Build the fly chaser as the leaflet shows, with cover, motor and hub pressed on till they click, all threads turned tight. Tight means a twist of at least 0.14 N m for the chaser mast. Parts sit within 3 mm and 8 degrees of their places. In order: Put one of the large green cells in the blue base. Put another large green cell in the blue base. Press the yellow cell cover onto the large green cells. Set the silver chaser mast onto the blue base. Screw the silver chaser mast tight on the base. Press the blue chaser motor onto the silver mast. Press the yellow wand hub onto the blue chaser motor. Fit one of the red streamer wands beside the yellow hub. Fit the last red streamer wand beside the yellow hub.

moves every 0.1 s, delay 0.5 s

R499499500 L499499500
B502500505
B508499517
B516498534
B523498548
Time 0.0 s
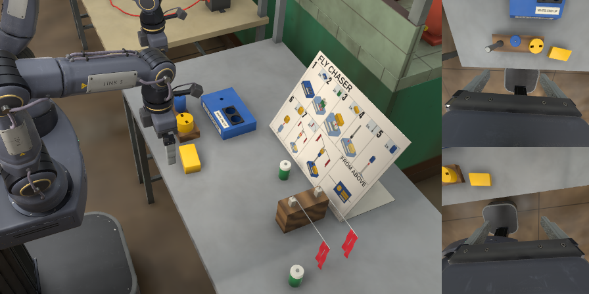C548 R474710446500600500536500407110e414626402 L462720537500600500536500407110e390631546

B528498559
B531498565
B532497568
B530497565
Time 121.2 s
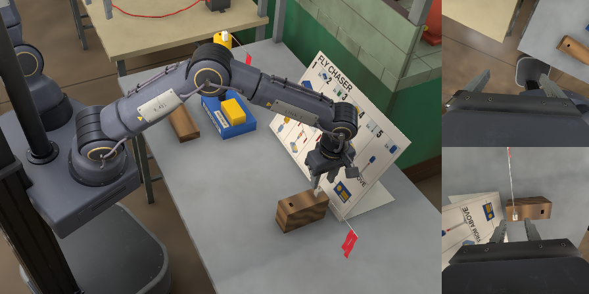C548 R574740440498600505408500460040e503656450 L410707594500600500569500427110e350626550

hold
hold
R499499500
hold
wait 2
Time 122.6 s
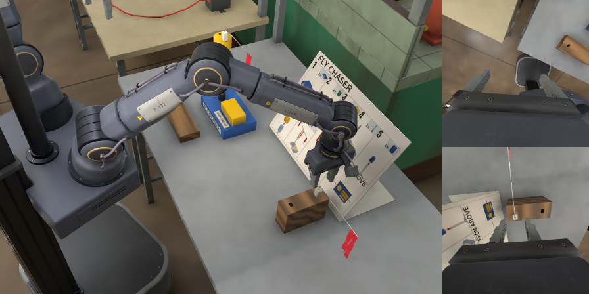C548 R574741441498600505408500460040e503656451 L410707594500600500569500427110e350626550

R499509501
R499502500
hold
R499499500500500500460
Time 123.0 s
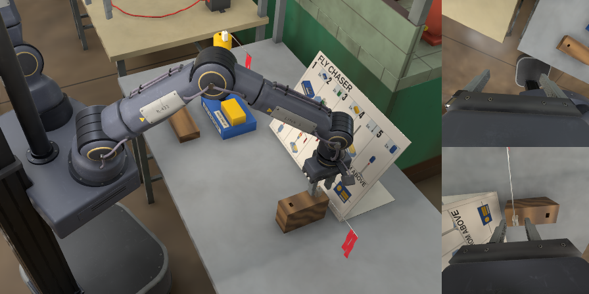C548 R574751442498600506408500460040e505659451 L410707594500600500569500427110e350626550

R499499500
hold
hold
hold
hold
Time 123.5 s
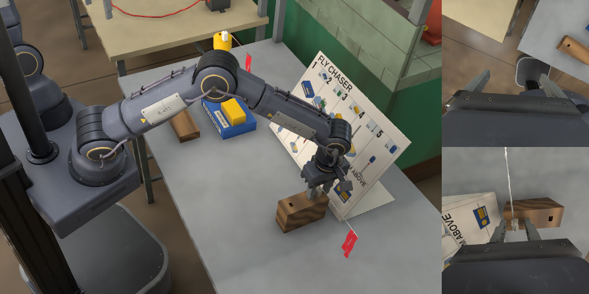C548 R574754442498600506408500460040e506660451 L410707594500600500569500427110e350626550

hold
hold
hold
hold
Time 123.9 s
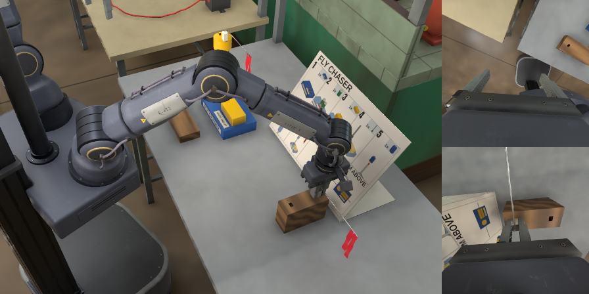C548 R574754442497600506408500460013e506661451 L410707594500600500569500427110e350626550

R499487500
R499475500
R499466500
R499464500
R499462500
R498461500500499500500
R496463502500498500500
R495463504500497500500
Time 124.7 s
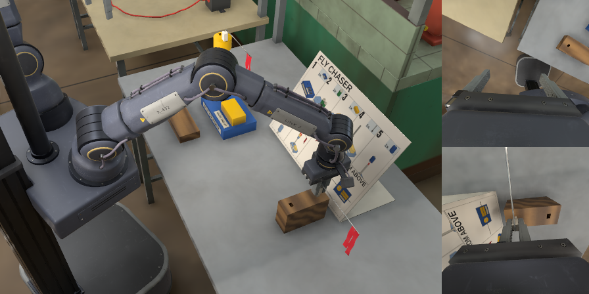C548 R574747442498600506408500460013e504657451 L410707594500600500569500427110e350626550

R492463507500494500500
R488465509500491500500
R484467513500488500500e485484505
R481469516500485500500
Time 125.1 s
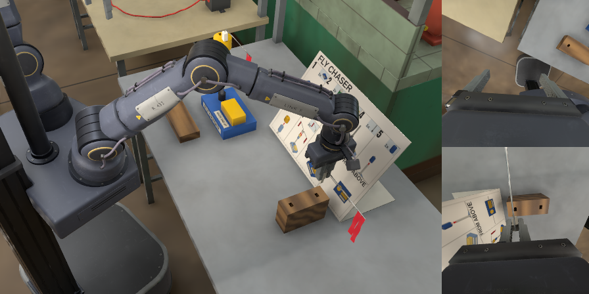C548 R574731442498600506409500459013e500652450 L410707594500600500569500427110e350626550

R475471521500480500500
R469471527500475500500
R464475531500471500500
R462480532499470501500
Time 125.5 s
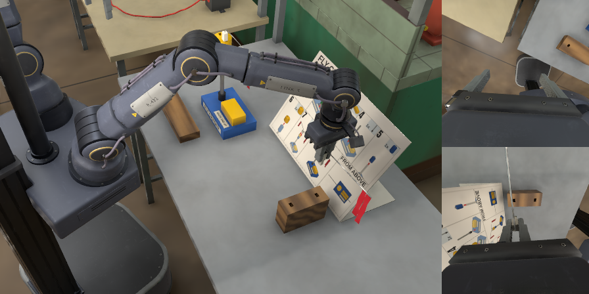C548 R570716445497600505414500450013e493645451 L410707594500600500569500427110e350626550

R461484535500468501500
R462486536500467500500
R463487536500467500500
R465487537500467500500
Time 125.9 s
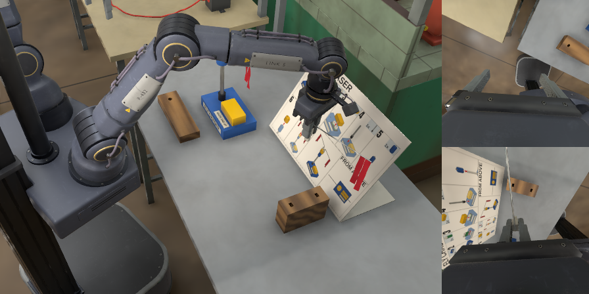C548 R559703456496600504434501424013e481635451 L410707594500600500569500427110e350626550

R467487540500466500500
R468487542500465500500
R471487542500466500500
R473486544501465500500
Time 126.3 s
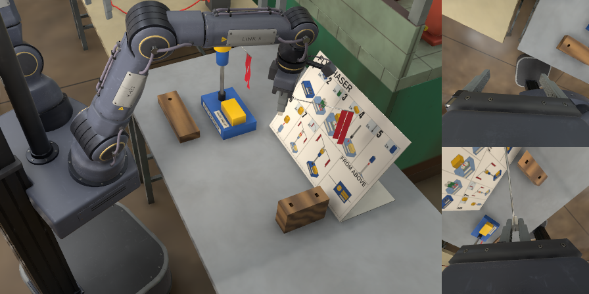C548 R543697471495600501478500402013e470629447 L410707595500600500569500427110e350626550

R476486545501465500500
R478486547501465499500
R480487549501465499500
R484487549501466499500
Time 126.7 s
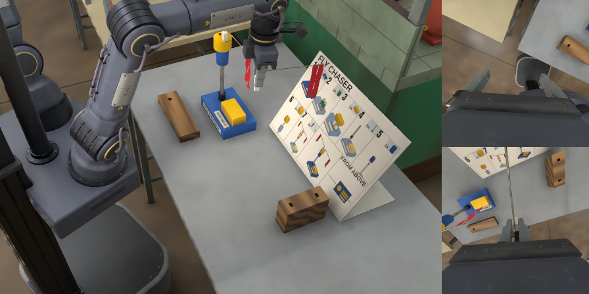C548 R529691489495600498529500404013e466627447 L410707595500600500569500427110e350626550

R487487550501465500500
R489488550501466500500
R489490551502465499500
R490493551502465499500
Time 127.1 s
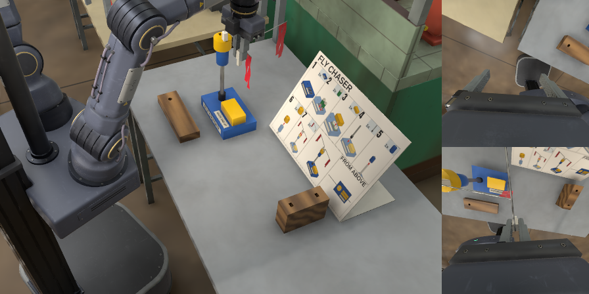C548 R519686509497600497573500432013e468628454 L410707595500600500569500427110e350626550

R490499550502466500500
R491508546501469500500
R493520537501475500500
R495528527501481500500
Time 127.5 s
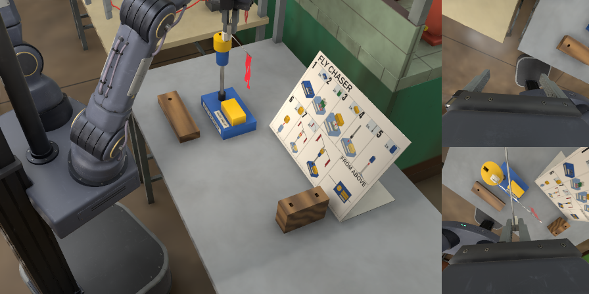C548 R514680531499600497598500478013e472632470 L410707595500600500569500427110e350626550

R497528515502489500500
R498522505501496500500
R499512500
hold
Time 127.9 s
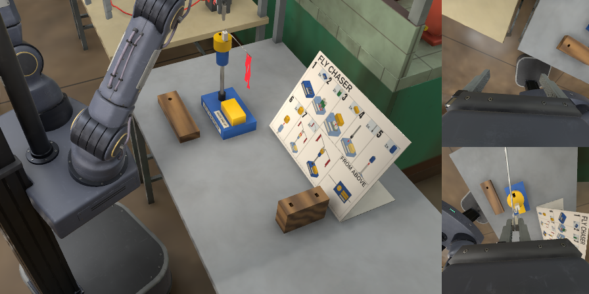C548 R510682552500600499596500527013e475640486 L410707595500600500569500427110e350626550

hold
hold
hold
hold
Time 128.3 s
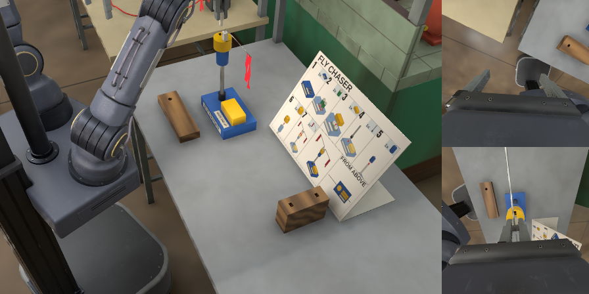C548 R509693558500600500592500540013e477641488 L410707595500600500569500427110e350626549

R500499497
hold
hold
hold
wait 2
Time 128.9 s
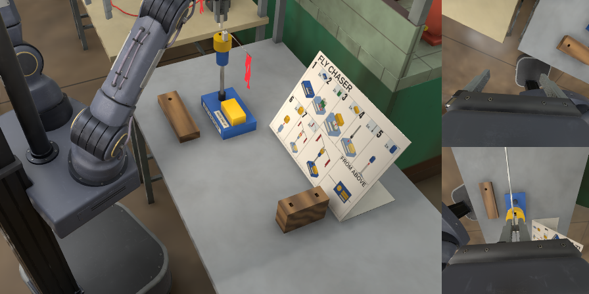C548 R509693558500600500592500540013e477641487 L410707595500600500569500427110e350626549

hold
R499504500500499500500
R498509500
R498511499500499499500
R499510499
R500509499500500500500
R500510499
R500509499
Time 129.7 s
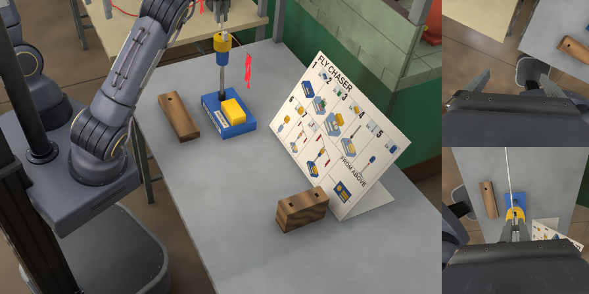C548 R509695558500600499592500540013e477641487 L410707595500600500569500427110e350626549

R499508499
hold
hold
R500505499
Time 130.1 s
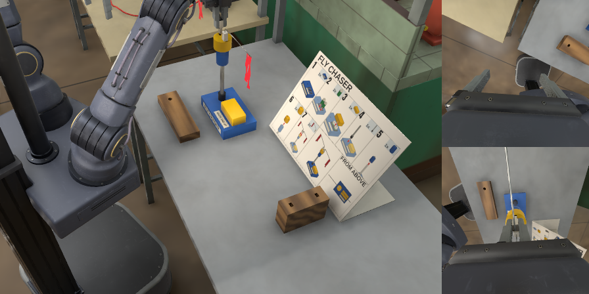C548 R509699558500600499591500541013e477641487 L410707595500600500569500427110e350626549

hold
R500506499
R500511499
R500516498
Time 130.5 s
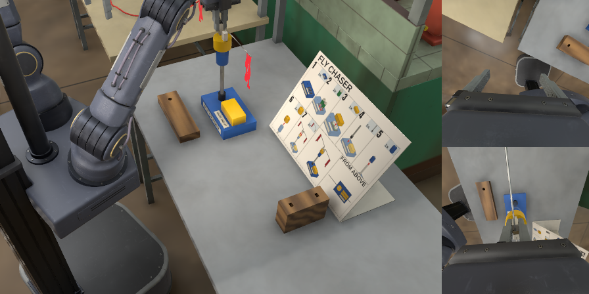C548 R509701558501600500591499541013e477641487 L410707595500600500569500427110e350626550

R500519498
R500519499
R500516499
R500513499
R500508499
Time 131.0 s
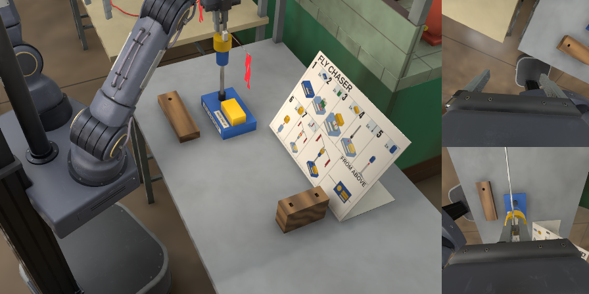C548 R509703558501600500591499541013e478642487 L410707595500600500569500427110e350626550

R500502499
R500501499
hold
hold
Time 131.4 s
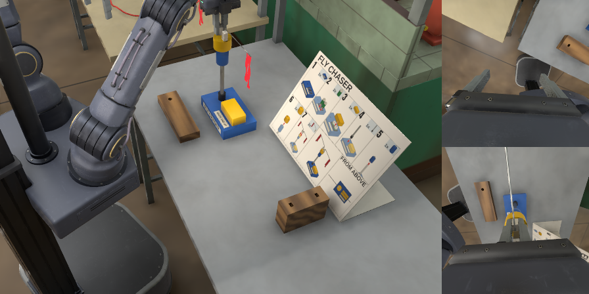C548 R509704558501600500591499541013e478642487 L410707595500600500569500427110e350626550

hold
R499501499500500500521
hold
hold
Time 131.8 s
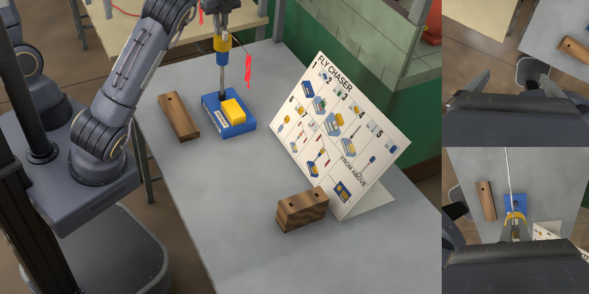C548 R509704558500600499591500541013e478642487 L410707595500600500569500427110e350626550

hold
hold
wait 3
R500489498
R499478498
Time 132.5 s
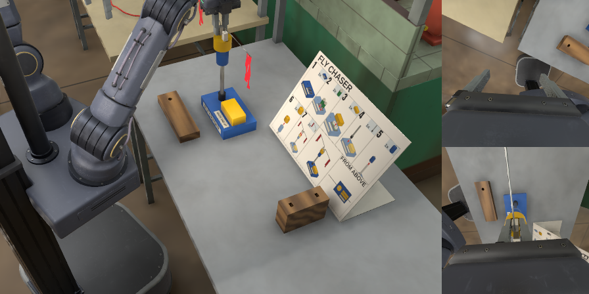C548 R509705559500600499591500541031e478642487 L410707595500600500569500427110e350626550

R497471496
R496469494
R493469489
R489472484
R484476476
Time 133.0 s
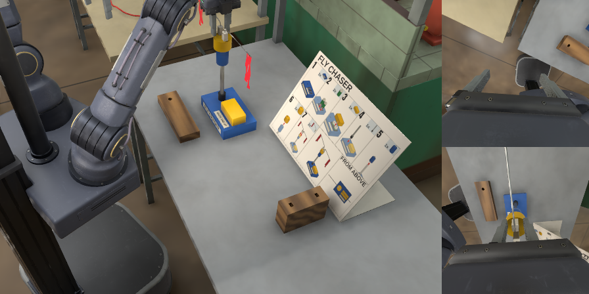C548 R509702558500600499591500541034e477641487 L410707595500600500569500427110e350626549

R480480470
R477486467
R477491466
R481496472
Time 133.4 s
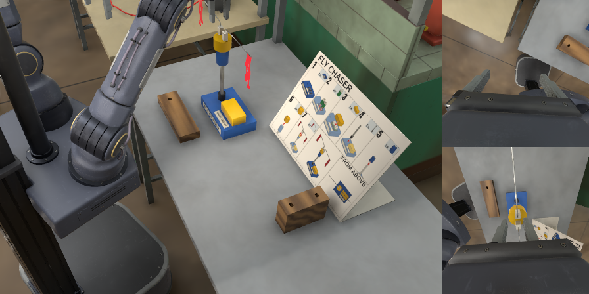C548 R507689555500600499591500541034e474638483 L410707595500600500569500427110e350626549

R487499480
R493500489
hold
hold
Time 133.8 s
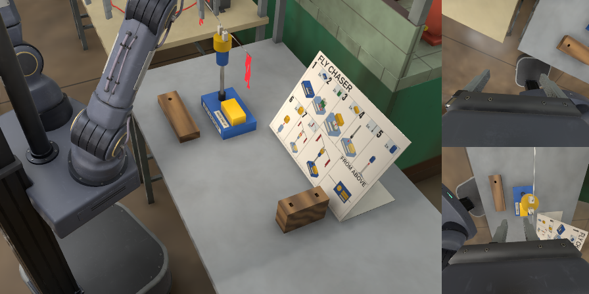C548 R498681543501600500591500541034e469630468 L410707595500600500569500427110e350626550

hold
hold
hold
hold
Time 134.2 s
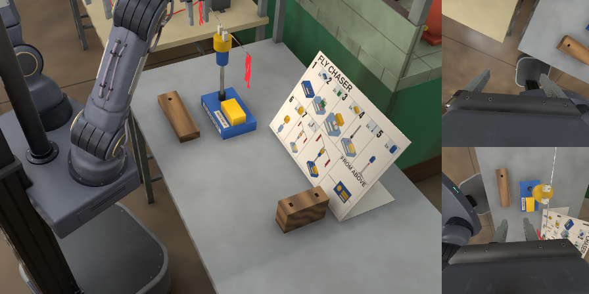C548 R493681536501600499591500541034e467628462 L410707595500600500569500427110e350626550

hold
hold
hold
hold
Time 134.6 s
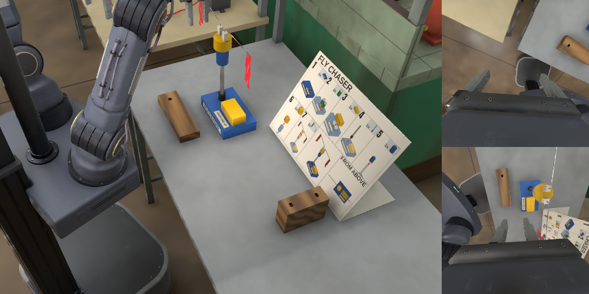C548 R493681536500600499591500541034e467628462 L410707595500600500569500427110e350626550

hold
hold
hold
hold
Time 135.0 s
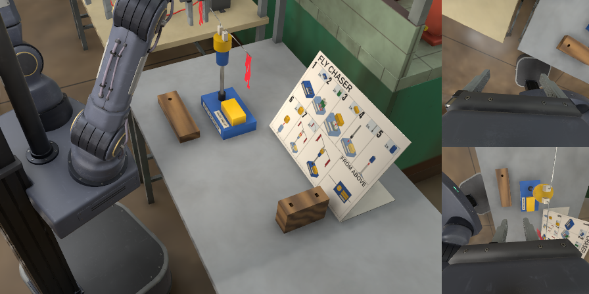C548 R493681536500600499591500541034e467628462 L410707595500600500569500427110e350626550

done
